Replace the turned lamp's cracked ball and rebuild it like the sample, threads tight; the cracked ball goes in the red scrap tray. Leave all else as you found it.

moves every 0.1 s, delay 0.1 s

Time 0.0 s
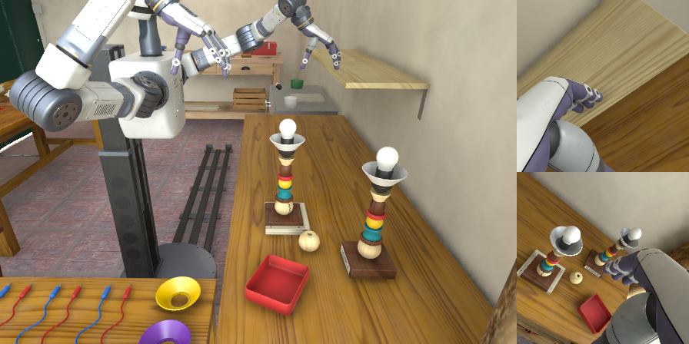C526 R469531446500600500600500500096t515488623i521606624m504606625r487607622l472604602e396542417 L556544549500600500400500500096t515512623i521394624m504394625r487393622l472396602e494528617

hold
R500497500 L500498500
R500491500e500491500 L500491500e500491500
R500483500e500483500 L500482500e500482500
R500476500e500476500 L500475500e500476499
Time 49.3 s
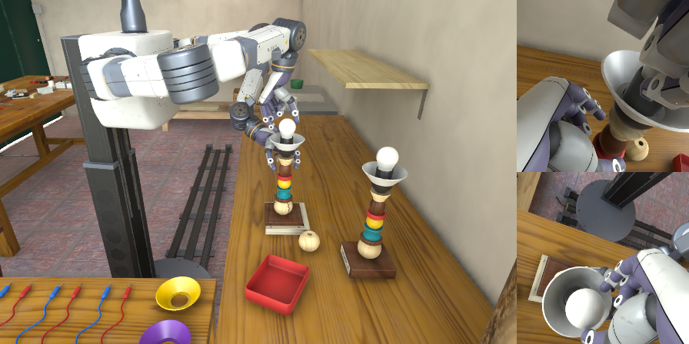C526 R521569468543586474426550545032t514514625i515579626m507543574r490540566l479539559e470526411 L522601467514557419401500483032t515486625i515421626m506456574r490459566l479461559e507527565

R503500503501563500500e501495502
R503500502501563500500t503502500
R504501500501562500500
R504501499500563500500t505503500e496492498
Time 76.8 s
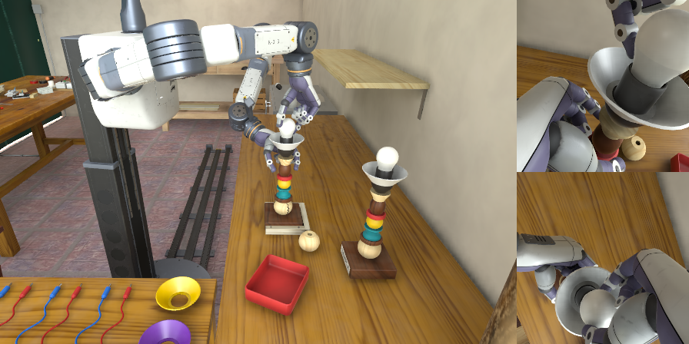C526 R522570463463587466564550559024t516520624i515573625m506543570r490540562l479540556e466518409 L521601464514558420402500483032t515486624i515421625m506456574r490460566l478461560e506527562

R495500501500439500500i502485497m500500497r500500497l500500498e506509503
R495500500500437500500e504506502
R494500499500437500500t499514497m500500497r500501497l500501498e503504502
R495500498499438500500
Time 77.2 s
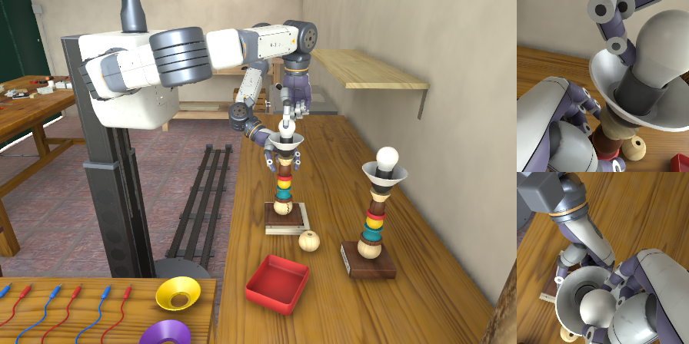C526 R522570464502587450498550587023t516520624i515573625m506543567r490540559l479540554e468521410 L521601464514558420402500483032t515486624i515421625m506456574r490460566l478461560e506527562

R495500497499438500500
R496500496500438500500m500501498r499501499l500501498e500506498
R497500495500438501500e498505496
R498500495499439500500e497505495
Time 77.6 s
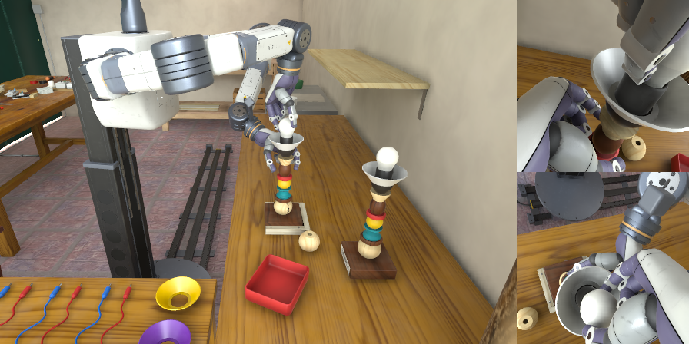C526 R521570463540586470432550553024t515520624i515573625m506544564r490541557l478541552e467523408 L521601464514558420401500483032t515486624i515421625m506456574r490460566l478461560e506527562

R499500495499442500500m500501499r500501499e497503496
R500500495500447500500e496503495
R501500496500459500500e497503496
R501500497500472500500e498503497
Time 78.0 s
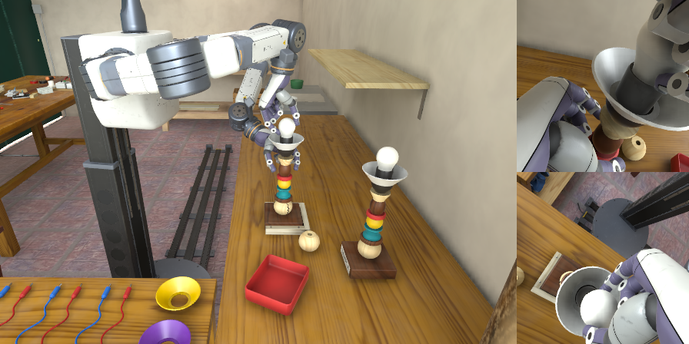C526 R521570463550586506414550490024t515520624i515573625m506545563r490542556l478542551e466525406 L521601464514558420402500483032t515486624i515421625m506456574r490460566l478461560e506527562

R501500498499486500500 L500501500
hold
hold
hold
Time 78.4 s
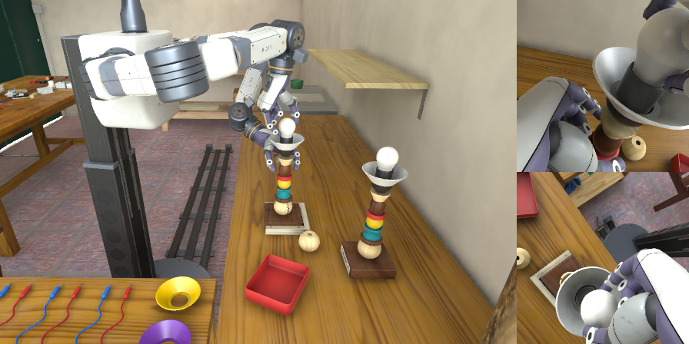C526 R521570463548587515417550474024t515520624i515573625m506545563r490542556l478542551e466525406 L521601464514558420402500483032t515486624i515421625m506456574r490460566l478461560e506527562

hold
R500500500500504500500t500507499i502492499
R500500501500509500500t501500500i500500501
R500500502500521499500t501498500i500502500
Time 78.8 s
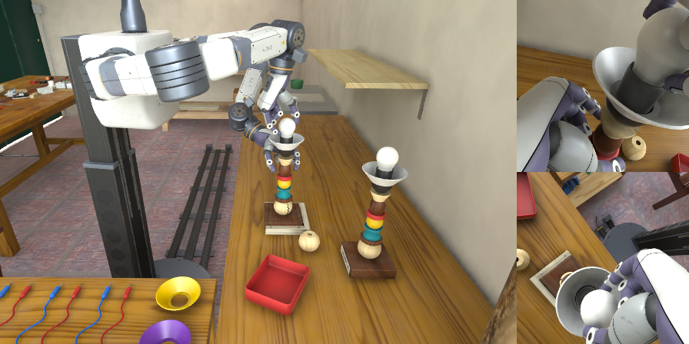C526 R521570463548587512416550479026t514519624i515574626m506545563r490542556l478542551e466525407 L521601464514558420402500483032t515486624i515421625m506456574r490460566l478461560e506527562

R500500502500533499500t501496500i500504500e502497503
R501501504501547500500i500503499
R502500505501557500500e503494505
R502500505501562500500m500500501e503493505
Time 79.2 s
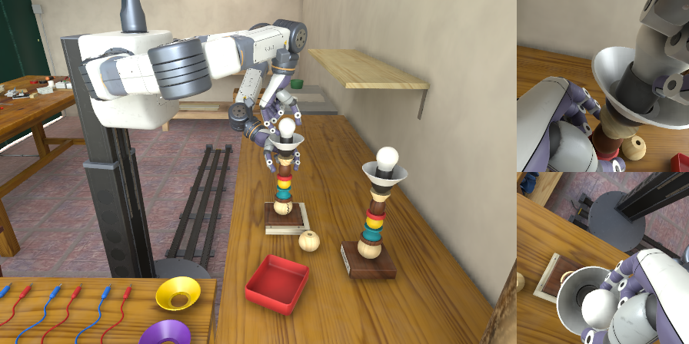C526 R521570463547587482419550531031t515515624i515578625m506545563r490542556l478542551e467524408 L521601464514558420402500483032t515486624i515421625m506456574r490460566l478461560e506527562

R503500504500563500500i500501500m500499505r500498503l500499501e502493504
R503500503500563500500m500498506r500497503l501497503e501495503
R504500502500563500500m500499507r500499505l500499504
R504500501501562500500m500500506r500500504l500499503e498493500
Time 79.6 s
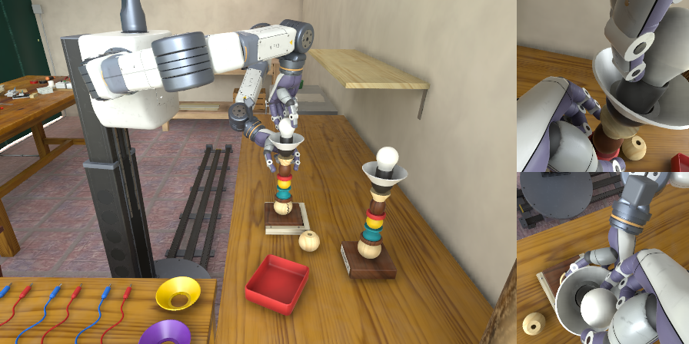C526 R522570463515586452474550582031t515515624i515579625m506544569r490540560l478540554e468522410 L521601464514558420402500483032t515486624i515421625m506456574r490460566l478461560e506527562

R505500500501562500500r500500503l501500505e496491498
R505499499500563500500m500500503r500500502l501499504e495490498
R504500498500563500500r500500502l501500504e494492497
R504500497500563499500r500500502l500500502e493491496
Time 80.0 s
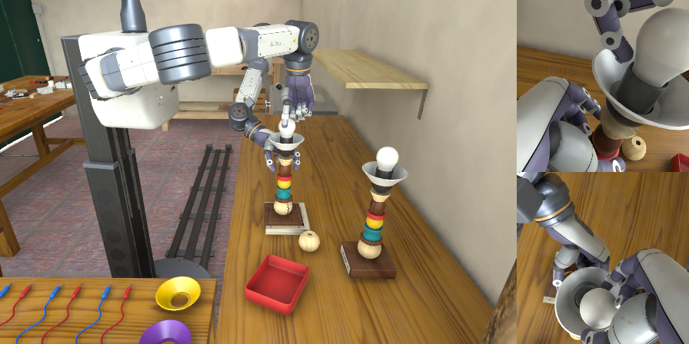C526 R522570463473586458547550573031t515515624i515579625m506544574r490540563l479539559e466518409 L521601464514558420402500483032t515486624i515421625m506456574r490460566l478461560e506527562

R503500496500563499500r500500502e492491495
R502499496500563500500r500500502e492491495
R501500496501563500500e492492495
R501500495500563500500e492491496
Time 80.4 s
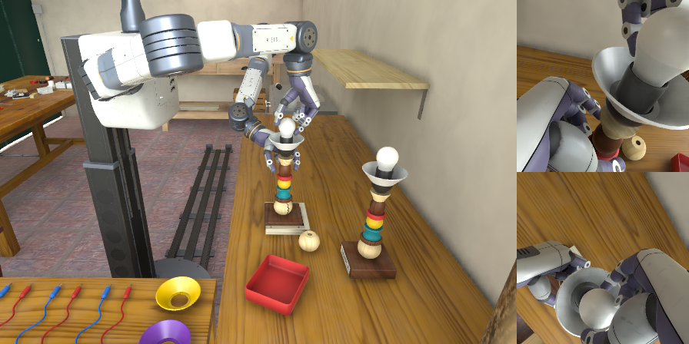C526 R522570463450587495586550509031t515515624i515579625m506544574r490540566l479539560e463514407 L521601464514558420402500483032t515486624i515421625m506456574r490460566l478461560e506527562

R499500495500562500500e492490497
R498500496500563500500e492489498
R497500496500563500500e493489499
R496500497500562500500e495490500
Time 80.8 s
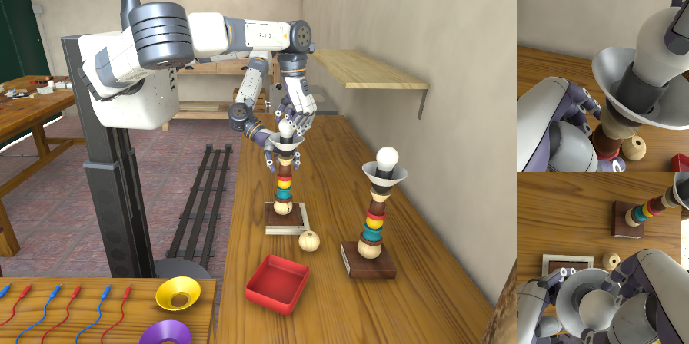C526 R522570463465587535561550439031t515515624i515579625m506544574r490540566l479539560e460510406 L521601464514558420401500483032t515486624i515421625m506456574r490460566l478461560e506527562

R496499498500562500500e497490502 L500500500499500500500
R496500499500559501500e498491503 L500500500
R497500499501553501500e499492504
R497500500500541500500
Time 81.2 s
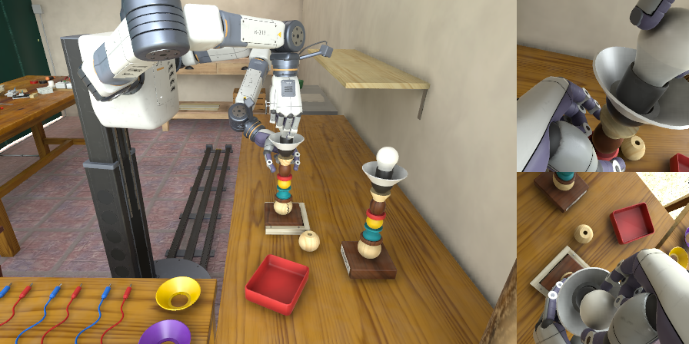C526 R522570463502586550497550414031t515515624i515579625m506544574r490540566l479539560e459507407 L521601464514557419402500483032t515486624i515421625m506456574r490460566l478461560e506527562

R498500500500529500500
R499500500500515500500
R500500500
hold
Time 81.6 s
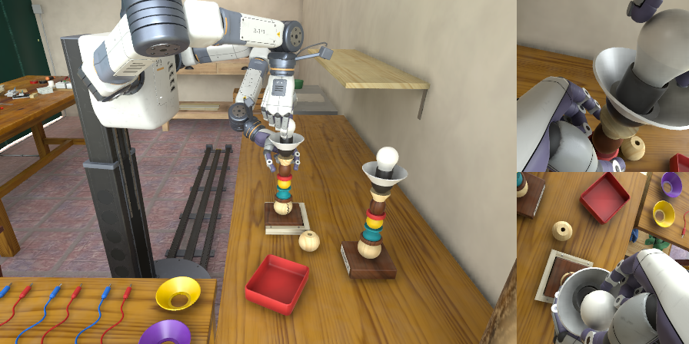C526 R522570462515587548474550417031t515515624i515579625m506544574r490540566l479539560e459505408 L521601464514557419402500483032t515486624i515421625m506456574r490460566l478461560e506527562

hold
Rt500505500i500495500
R500500500500499500500
R500500500500498500500
R501500500500496500500t500499500i500500501
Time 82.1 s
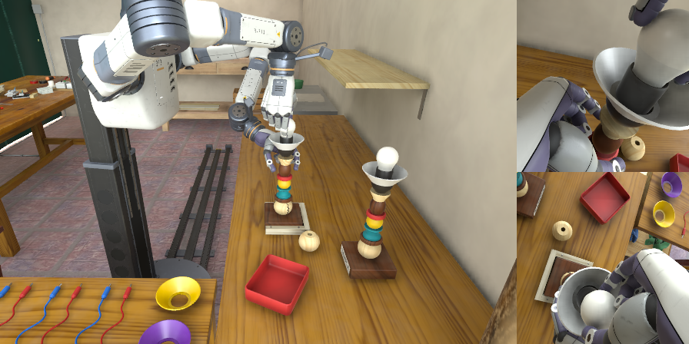C526 R522570463515587548476550417026t515518624i515575625m506544574r490540566l479539560e459506408 L521601464514557419402500483032t515486624i515421625m506456574r490460566l478461560e506527562

R501500500500492500500t500505500i501495500m500500499r500500499l500500499
R501500500500486500500t500511498i501489498m500500497r500500497l501500497
R502500500500476500500t501514498i502486497
R503500500500465500500m500500497r500500497l501500497e500504498
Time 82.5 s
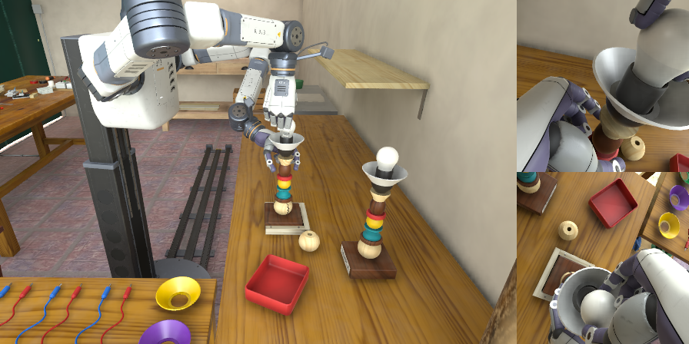C526 R522570463504587550493550414024t516520624i515574625m506544571r490540563l479539557e459507407 L521601464514557419401500483032t515486624i515421625m506456574r490460566l478461560e506527562

R504500501500453500500t500514497i502485497m500500497r500500497
R504500502500444500500m500500497l500500498
R504500503500440500500t499514497m500500497r500500497l500500498e503509498
R503500504500438499500m500500497l500501498e504507500
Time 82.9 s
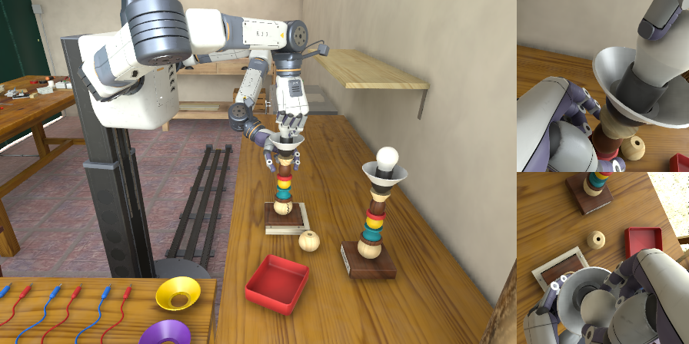C526 R522570463469586540552550431023t516520624i515574625m506544568r490540560l479539555e460510406 L521601464514557419401500483032t515486624i515421625m506456574r490460566l478461560e506527562

R502500505500437499500m500500497r500501497l500501498e505508501
R500500505500438500500e506510501
R499500505500438500500m500501497l500501498e507510502
R498500504500438500500r500501499e507510502
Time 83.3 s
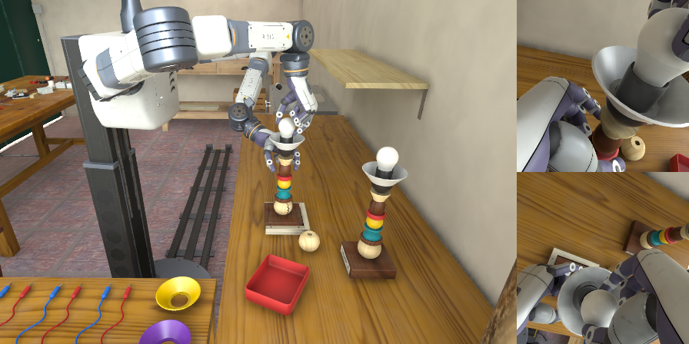C526 R522570463450586502586550497023t516521624i515574625m506544564r490541558l479541552e463514407 L521601464514557419402500483032t515486624i515421625m506456574r490460566l478461560e506527562

R497500504500438500500e507510503
R497500504500438500500e507511503
R496500503500438500500r499501499l500501499e507509504
R495500502500438500500t498511498i501487498e506508503
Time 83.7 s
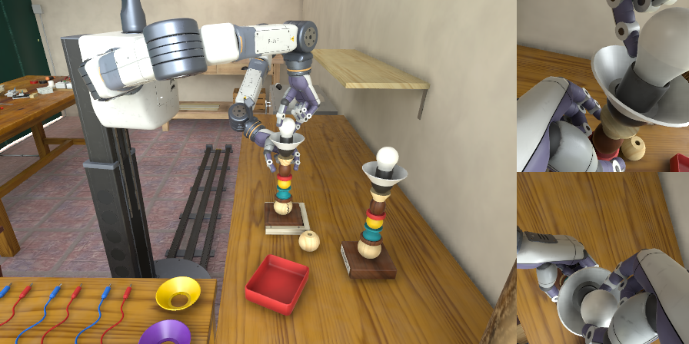C526 R522570464467586463558550564024t516521624i515574625m506545563r490542557l478541551e466518409 L521601464514557419402500483032t515486624i515421625m506456574r490460566l478461560e506527562

R495500502500438500500t498507499i501492499r500501499e505509502
R494500501500437500500t498506499r500501500e505509502
R494500499500438500500t498505499i501492499m500500501l501499501e503507501
R495501498500437501500t499506499r500500501e502507500
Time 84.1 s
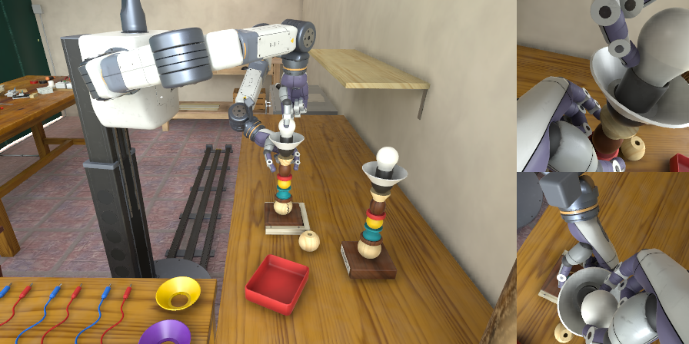C526 R521570464508586450488550586025t515520624i515574625m506545563r490543556l478542551e467521409 L521601464514557419401500483032t515486624i515421625m506456574r490460566l478461560e506527562

R496500497500438501500i501493499m500500502r500500501e501506499
R496500497500438500500l500500501e500506498
R497500496500438500500e498506496
R498500495500439500500e497504496
